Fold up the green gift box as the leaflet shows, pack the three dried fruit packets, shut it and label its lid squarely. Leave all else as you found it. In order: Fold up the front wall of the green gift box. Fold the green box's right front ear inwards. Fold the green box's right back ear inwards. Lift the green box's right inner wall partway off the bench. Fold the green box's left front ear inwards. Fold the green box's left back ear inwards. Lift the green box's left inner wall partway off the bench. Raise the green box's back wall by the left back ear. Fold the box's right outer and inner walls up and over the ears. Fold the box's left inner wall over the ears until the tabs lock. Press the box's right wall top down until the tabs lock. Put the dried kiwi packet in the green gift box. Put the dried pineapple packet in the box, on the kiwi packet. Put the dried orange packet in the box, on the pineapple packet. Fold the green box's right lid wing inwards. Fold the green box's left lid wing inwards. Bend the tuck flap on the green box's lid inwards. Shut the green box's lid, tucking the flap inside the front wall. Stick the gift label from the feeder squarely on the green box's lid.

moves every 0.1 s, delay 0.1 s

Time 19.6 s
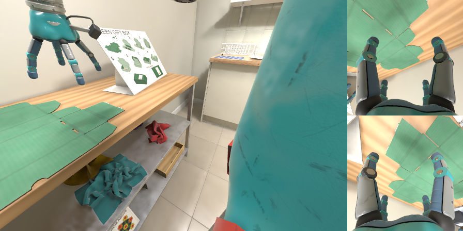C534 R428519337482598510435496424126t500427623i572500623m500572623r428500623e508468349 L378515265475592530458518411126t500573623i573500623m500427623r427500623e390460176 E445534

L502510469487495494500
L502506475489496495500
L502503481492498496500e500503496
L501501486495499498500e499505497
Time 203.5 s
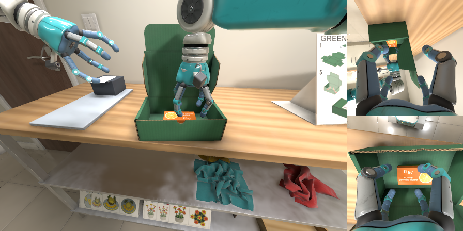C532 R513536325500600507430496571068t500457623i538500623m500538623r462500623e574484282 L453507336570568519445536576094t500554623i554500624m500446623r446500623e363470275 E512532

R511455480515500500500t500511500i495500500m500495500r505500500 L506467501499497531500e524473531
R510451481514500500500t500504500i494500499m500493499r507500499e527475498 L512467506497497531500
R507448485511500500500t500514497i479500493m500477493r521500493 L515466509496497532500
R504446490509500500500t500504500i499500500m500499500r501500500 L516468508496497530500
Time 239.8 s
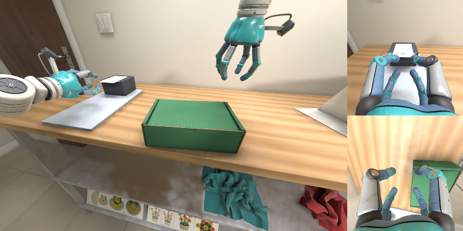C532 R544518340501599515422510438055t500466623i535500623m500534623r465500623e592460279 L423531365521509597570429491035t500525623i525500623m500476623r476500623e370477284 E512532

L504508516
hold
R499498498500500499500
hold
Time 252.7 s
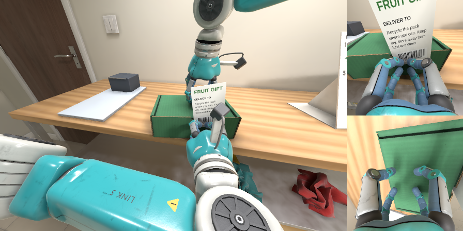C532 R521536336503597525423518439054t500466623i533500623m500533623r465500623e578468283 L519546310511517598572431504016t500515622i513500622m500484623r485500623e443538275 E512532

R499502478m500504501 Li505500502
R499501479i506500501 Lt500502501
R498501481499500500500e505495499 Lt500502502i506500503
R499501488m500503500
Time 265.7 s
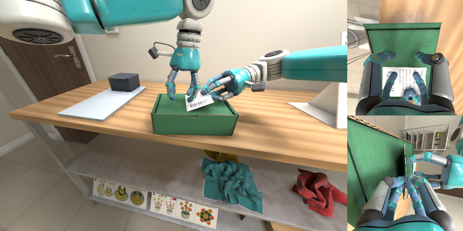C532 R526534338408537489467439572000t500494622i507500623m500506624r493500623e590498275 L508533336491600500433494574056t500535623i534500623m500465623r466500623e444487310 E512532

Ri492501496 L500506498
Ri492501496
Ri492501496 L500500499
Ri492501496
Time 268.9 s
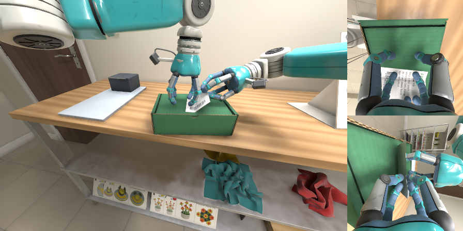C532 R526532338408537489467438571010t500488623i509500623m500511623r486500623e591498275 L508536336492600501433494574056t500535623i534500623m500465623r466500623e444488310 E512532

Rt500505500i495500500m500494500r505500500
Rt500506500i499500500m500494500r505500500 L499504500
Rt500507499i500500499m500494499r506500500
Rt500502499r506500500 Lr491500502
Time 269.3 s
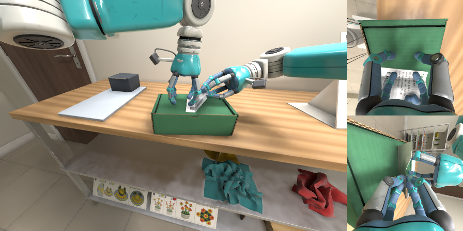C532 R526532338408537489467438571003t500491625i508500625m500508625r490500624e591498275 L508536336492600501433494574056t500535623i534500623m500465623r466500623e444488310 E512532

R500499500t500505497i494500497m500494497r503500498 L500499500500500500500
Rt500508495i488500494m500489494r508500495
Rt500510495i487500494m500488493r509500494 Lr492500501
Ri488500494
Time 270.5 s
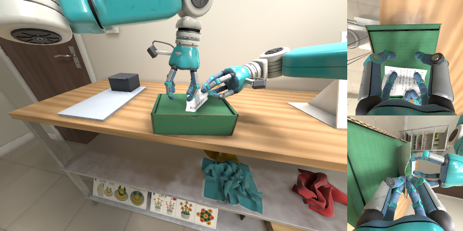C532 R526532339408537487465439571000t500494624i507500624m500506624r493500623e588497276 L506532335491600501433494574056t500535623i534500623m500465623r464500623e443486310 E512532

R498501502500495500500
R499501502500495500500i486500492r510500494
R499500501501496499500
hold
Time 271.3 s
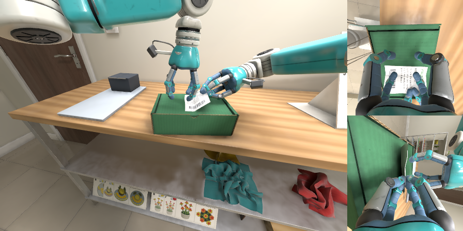C532 R526533340409537481460438568000t500493624i507500624m500506624r492500623e574493280 L506532335491600500433494574056t500535623i534500623m500465623r465500623e443486310 E512532

R499499498 L500499498
R499499496 L499499496 B502500500
R499499493 L498499494 B505500500
R499499492 L499499493 B507500500
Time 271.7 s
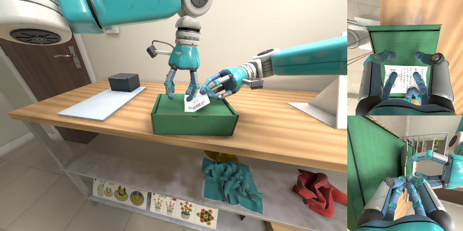C532 R526533339409538481460438568000t500493624i507500624m500506624r492500623e577494279 L506532335491600501433494574056t500535623i534500623m500465623r465500623e443486310 E512532

R498498491 L499499491 B509500500
R498498489500500501500 L498498489 B510500500
R498498489 L498498489 B510500500
R498499489 L498499489 B510500500
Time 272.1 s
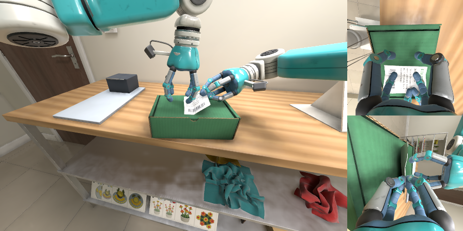C532 R525533334409537481461438568000t500493624i507500624m500506624r492500623e589498275 L505532330491600501433494574056t500535623i534500623m500465623r465500623e441488310 E512532

R498498490 L498499490 B510500500
R498499492 L498499492 B508500500
R499499494 L498498494 B505500500
L499498496
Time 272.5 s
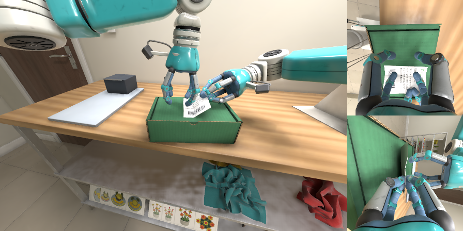C532 R524534331409537481461438568000t500493624i507500624m500506624r492500623e593500273 L505532327491600500433494574056t500535623i534500623m500465623r465500623e439489310 E512532

hold
hold
Rt500507496i485500491 Lt500501500i501500500m500499500r499500500
R500499499500499500500 L499498499t500509500i510500500m500491500r491500500
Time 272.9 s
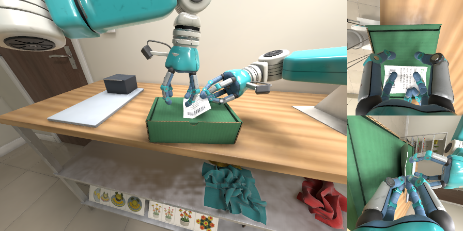C532 R524534331409537481461438568000t500493624i507500624m500506624r492500623e593500273 L505532327491600500433494574056t500535623i535500623m500465623r465500623e439489310 E512532

R501498499 L498498499t500518500i518500500m500482500r483500500e496496501
R501498500500498500500 L497498500500500499500t500519500i520500500m500480500r480500500e494493502
R501499500500498500500 L497498500t500513500e494493502
R501500499500498500500 L497499500500500499500e494497501
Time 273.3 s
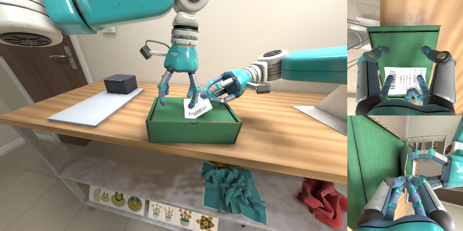C532 R525534331410537478459438567000t500493624i507500624m500506624r492500623e591499274 L504531327492600500433494574095t500555623i554500624m500446623r446500623e437486311 E512532

R501499499501498500500 L497499500e497498501
R501498499 L497498499r499500500e496500500
L497498499500500499500
L497498500
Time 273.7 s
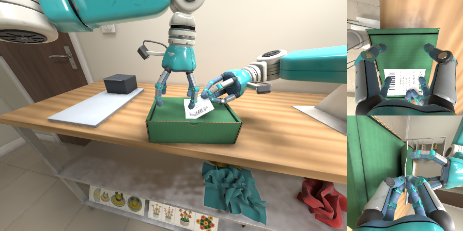C532 R525534331410537477458438566000t500493624i507500624m500506624r492500623e590499274 L503531327493600500433495574099t500557623i556500623m500444623r443500623e436486311 E512532

L497498500
hold
L497499499500500499500
L497499500
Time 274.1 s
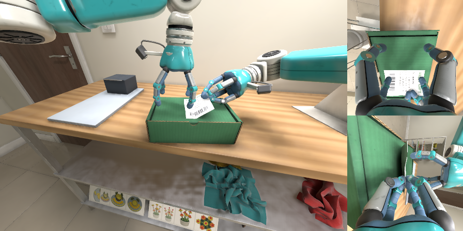C532 R525534331410537477458438566000t500493624i507500624m500506624r492500623e590499274 L501531328494600500433496574099t500557623i556500623m500444623r443500623e434486311 E512532

L497498500
hold
hold
hold
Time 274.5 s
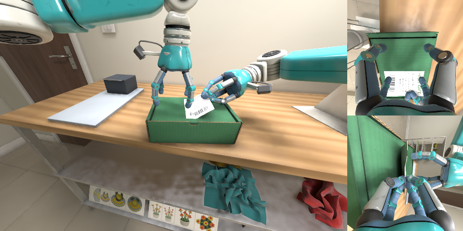C532 R525534331410537477458438566000t500493624i507500624m500506624r492500623e590499274 L501531328494600500433496574099t500557623i556500623m500444623r443500623e433486311 E512532

L503504498
L505509496
Rt500507497i484500491r509500495 L504510496
L502508498
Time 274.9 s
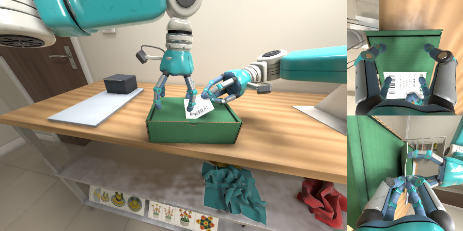C532 R525534331410537477458438566000t500493624i507500624m500506624r492500623e590499274 L502535327494600500433496574099t500557623i556500623m500444623r443500623e435488311 E512532

L501506499
Rt500508496i487500493r511500494 L500506499
L499506499
hold
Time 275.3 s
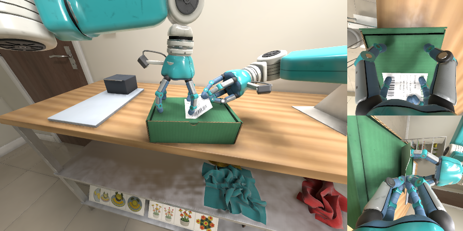C532 R525534331410537477458438566000t500493624i507500624m500506624r492500623e590499275 L503536327495600502433496574099t500557623i556500623m500444623r444500623e435489311 E512532

hold
Rt500507496i503500500m500503500 Lr499500501
hold
Rm500503500
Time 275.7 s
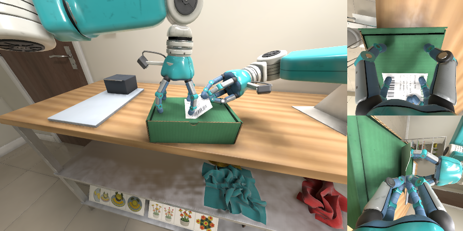C532 R525534331410537477458438566001t500494624i509500624m500508624r492500623e590499275 L503536327496600502433496574099t500557623i556500623m500444623r444500623e434489311 E512532

Ri503500500m500503500
Ri503500500m500503500 Lr498500501
Ri503500500m500503500
Ri503500500m500503500
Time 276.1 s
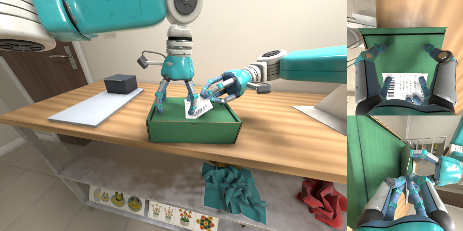C532 R525534331410537477458438566004t500494624i512500624m500512624r493500623e590499275 L503536327496600502433496574099t500557623i556500623m500444623r444500623e434489311 E512532

R500499500i503500500m500503500
Ri503500500m500503500
Ri503500500m500503500 Lr498500502
Ri503500500m500503500
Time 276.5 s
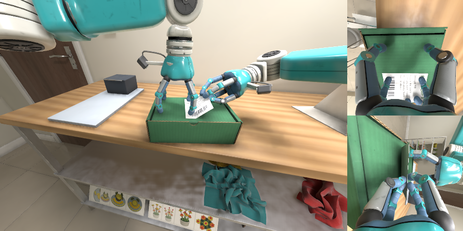C532 R525534331410537477458438566007t500494623i515500624m500515624r493500623e590499275 L503536327496600502433496574099t500557623i556500623m500444623r444500623e434489311 E512532

Ri503500500m500503500
Ri503500500m500503500
Ri503500500m500503500 L499505499498500502500
Ri503500500m500503500 Lr497500500
R500500501i503500500m500503500
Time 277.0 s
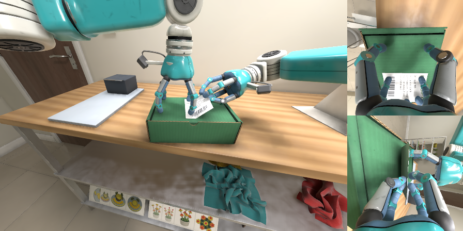C532 R525534331410537477458438566011t500494623i519500624m500518624r493500623e590499275 L503536327497600502433496574099t500557623i556500623m500444623r444500624e434489311 E512532

Ri503500500m500503500
hold
Ri503500500m500503500
Lr498500500
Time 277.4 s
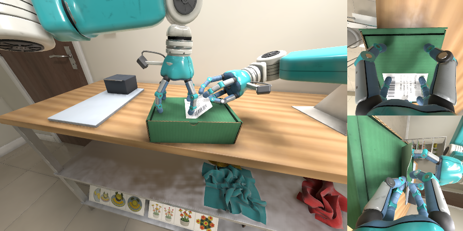C532 R525534331410537477458438566014t500494623i522500624m500521624r494500622e590499275 L503536327497600502433496574099t500557623i556500623m500444623r443500623e434489311 E512532

R501499500i503500500m500503500
R502499500
R504500500i503500500m500503500
R505500500i503500499m500503499
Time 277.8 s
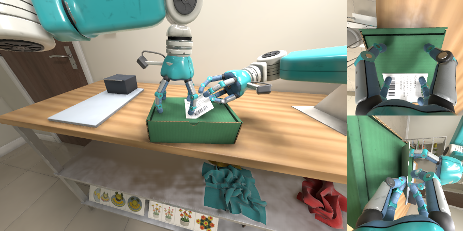C532 R526534331410537477458438566017t500494623i525500624m500524624r493500623e590499275 L503536327496600502433496574099t500557623i556500623m500444623r443500623e434489311 E512532

R505499500
R505499499i503500499m500503499
R505499499i503500500m500504500
Ri504500500m500504500
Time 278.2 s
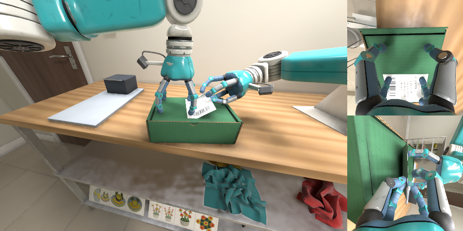C532 R527535331410537477458438566020t500494623i528500623m500527623r493500623e591499274 L503536327497600502433496574099t500557623i556500623m500443623r441500623e434489311 E512532

Rm500503500 Lr501500501
Rm500502500 Lr502500501
Lr503500501
L499501500
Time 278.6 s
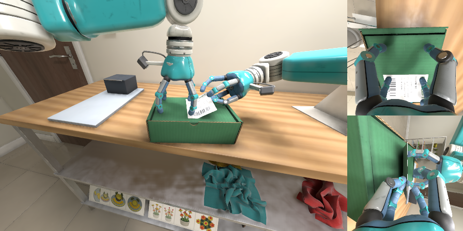C532 R527535331410537477458438566023t500494623i531500623m500531623r493500623e591499274 L503536327497600502433496574099t500557623i556500623m500443623r441500623e434489311 E512532

L499496500498499504500r504500501
R500498500 L500494500
R498498499 L500495499
R496498499 Lr501500500
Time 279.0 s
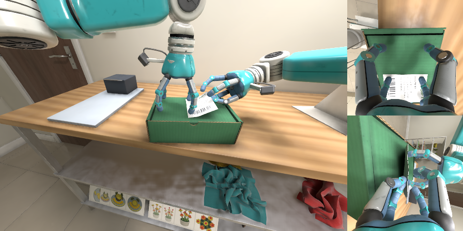C532 R527534331410537477458438566023t500495623i531500623m500531623r493500623e591499274 L503535327493600500433495574099t500557623i556500623m500443623r444500624e436488311 E512532

R496499499 Lr499500500
R497499499
hold
L500500499
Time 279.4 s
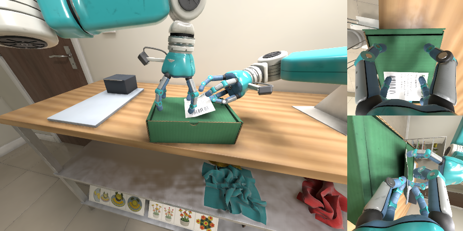C532 R526535331410537477458438566023t500495623i532500623m500531623r493500623e590499274 L503535327493600500433495574099t500557623i556500623m500443623r443500624e436488311 E512532

L500504499
L500507499
L500509499
L500510498
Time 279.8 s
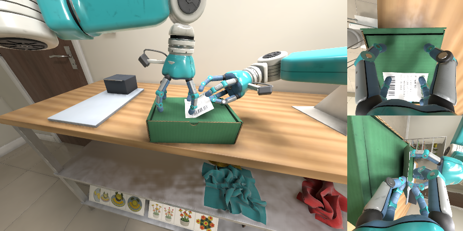C532 R526535331410537477458438566023t500495623i532500623m500531623r493500623e590499275 L503536327494600501433495574099t500557623i556500623m500443623r444500623e436489311 E512532

hold
hold
Lr498500501
hold
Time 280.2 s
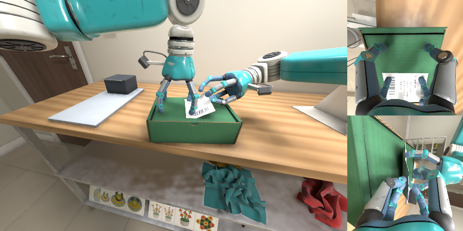C532 R526535331410537477458438566023t500495623i532500623m500531623r493500623e590499275 L503536327496600502432495574100t500557623i556500623m500443623r444500622e435489311 E512532

hold
R501498500499500495500
R501498500499500490500 Lr497500501
R500498500500500488500
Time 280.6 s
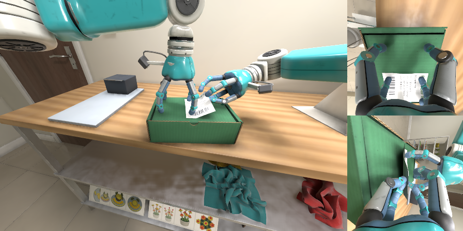C532 R526534331413543477453442566023t500495623i532500623m500531623r493500623e591497275 L503536327496600502432495574100t500557623i556500623m500443623r444500622e435489311 E512532

R500498500499500486500
R501498500499500484500
R501498501499500482500 Lr496500502
R501498501499500483500
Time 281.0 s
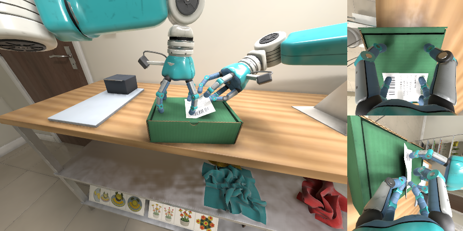C532 R527535331423560476443453567023t500495623i532500623m500531623r493500623e592493277 L503536327496600502432495574099t500557623i556500623m500444623r444500622e435489311 E512532

R500498500499500484500
R500499500500500485500e494481507
R500498500500500487500 Lr496500501
R500498500499500492500 L499509499
